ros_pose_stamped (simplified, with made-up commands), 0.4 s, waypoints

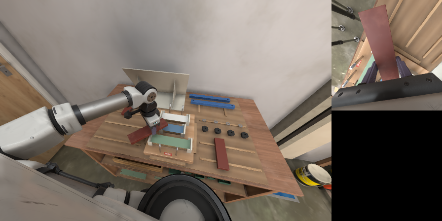R 527 198 127, 0 1 -100, 62 78 1, 50. Base. Camera 246 26 590, 66 22 -72, 32 -95 0
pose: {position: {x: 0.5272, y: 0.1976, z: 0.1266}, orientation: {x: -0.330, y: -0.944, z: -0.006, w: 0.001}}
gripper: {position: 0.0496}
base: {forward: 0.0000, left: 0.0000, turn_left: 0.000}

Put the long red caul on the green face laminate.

pose: {position: {x: 0.5232, y: 0.1190, z: 0.1199}, orientation: {x: -0.554, y: -0.832, z: -0.002, w: 0.000}}
gripper: {position: 0.0444}
